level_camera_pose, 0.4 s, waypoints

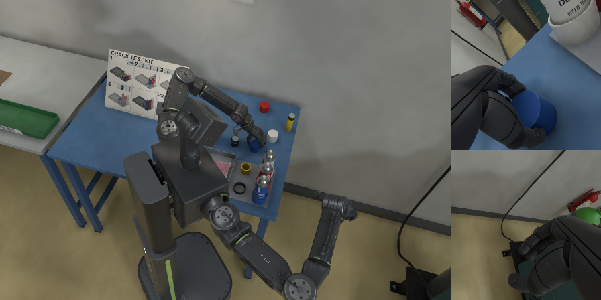R 482 1143 637, 0 100 0, 87 -1 50, 27, tips 13 20 104, 17 59 105, 3 59 105, -10 59 102, -23 61 92. L 220 1326 1114, 0 100 0, -96 0 27, 42, tips 13 -13 104, 17 -69 105, 3 -68 105, -11 -64 102, -23 -65 91. Base. Camera 1356, 5 78 63, 100 -6 0
R621786409500600500587499550027t500500500i500500500m500500500r500500500l500500500 L555831528500600500404500527042t500500500i500500500m500500500r500500500l500500500 B500500500

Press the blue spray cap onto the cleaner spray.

L555825528500600500404500527027t502475494i500517497m500511498r500502500l500501500
